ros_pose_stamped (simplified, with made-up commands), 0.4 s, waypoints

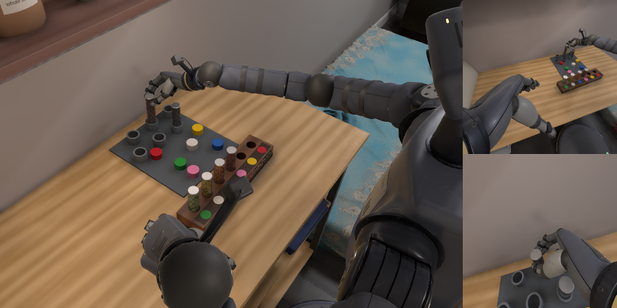R 814 -193 126, 43 57 -69, 80 -60 0, 24, tips 15 28 124, 24 67 125, 7 67 125, -10 40 59, -21 40 54. L 334 285 363, -12 -50 -86, -99 10 8, 96, tips 15 12 123, 21 -106 124, 4 -106 125, -13 -107 122, -28 -104 102. Base. Camera 144 569 907, 32 -63 -71, -87 -50 5
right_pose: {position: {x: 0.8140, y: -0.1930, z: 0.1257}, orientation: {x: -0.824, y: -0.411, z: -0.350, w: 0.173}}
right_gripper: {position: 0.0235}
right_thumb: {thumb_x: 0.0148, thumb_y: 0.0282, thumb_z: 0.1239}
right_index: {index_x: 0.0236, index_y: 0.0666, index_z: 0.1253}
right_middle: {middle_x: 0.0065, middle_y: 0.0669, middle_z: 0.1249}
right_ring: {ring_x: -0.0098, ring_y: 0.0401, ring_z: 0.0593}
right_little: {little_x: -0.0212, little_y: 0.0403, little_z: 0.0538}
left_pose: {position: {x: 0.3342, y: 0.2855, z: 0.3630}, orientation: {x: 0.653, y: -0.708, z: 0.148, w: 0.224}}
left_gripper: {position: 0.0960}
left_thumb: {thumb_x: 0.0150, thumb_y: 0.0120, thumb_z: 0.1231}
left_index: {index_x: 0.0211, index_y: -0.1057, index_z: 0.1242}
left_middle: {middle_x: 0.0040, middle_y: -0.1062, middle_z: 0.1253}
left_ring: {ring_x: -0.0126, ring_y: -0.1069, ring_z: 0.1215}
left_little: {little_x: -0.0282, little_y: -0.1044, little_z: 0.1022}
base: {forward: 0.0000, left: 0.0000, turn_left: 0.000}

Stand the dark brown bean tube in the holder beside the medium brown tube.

right_pose: {position: {x: 0.7345, y: -0.1606, z: 0.1567}, orientation: {x: -0.803, y: -0.451, z: -0.340, w: 0.190}}
right_gripper: {position: 0.0087}
right_thumb: {thumb_x: 0.0154, thumb_y: 0.0341, thumb_z: 0.1227}
right_index: {index_x: 0.0232, index_y: 0.0635, index_z: 0.1246}
right_middle: {middle_x: 0.0065, middle_y: 0.0643, middle_z: 0.1242}
right_ring: {ring_x: -0.0098, ring_y: 0.0411, ring_z: 0.0580}
right_little: {little_x: -0.0213, little_y: 0.0413, little_z: 0.0526}
left_pose: {position: {x: 0.3336, y: 0.2856, z: 0.3630}, orientation: {x: 0.653, y: -0.708, z: 0.148, w: 0.224}}
